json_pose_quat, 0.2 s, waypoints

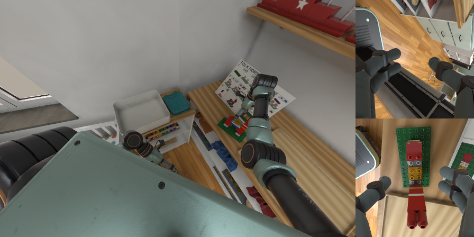R 631 -155 172, 1 0 -100, 91 -41 1, 69, tips 0 -43 145, 12 43 146, -12 43 147. L 192 94 155, -10 -73 -68, -3 -68 73, 39, tips 0 29 146, 12 -28 147, -12 -28 147. Base. Camera 117 28 752, 50 21 -84, 39 -92 0
{"right": {"position": [0.631, -0.155, 0.172], "rotation": [0.002, 0.839, 0.544, 0.003], "gripper": 0.069, "thumb": [0.000, -0.043, 0.145], "index": [0.012, 0.043, 0.146], "middle": [-0.012, 0.043, 0.147]}, "left": {"position": [0.192, 0.094, 0.155], "rotation": [0.397, 0.916, -0.034, -0.038], "gripper": 0.039, "thumb": [0.000, 0.029, 0.146], "index": [0.012, -0.028, 0.147], "middle": [-0.012, -0.028, 0.147]}, "base": [0.000, 0.000, 0.000]}

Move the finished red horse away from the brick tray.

{"right": {"position": [0.637, -0.142, 0.222], "rotation": [-0.002, 0.839, 0.544, -0.002], "gripper": 0.070, "thumb": [0.000, -0.044, 0.145]}, "left": {"position": [0.193, 0.094, 0.155], "index": [0.012, -0.028, 0.146], "middle": [-0.012, -0.028, 0.146]}, "base": [0.001, 0.000, 0.000]}
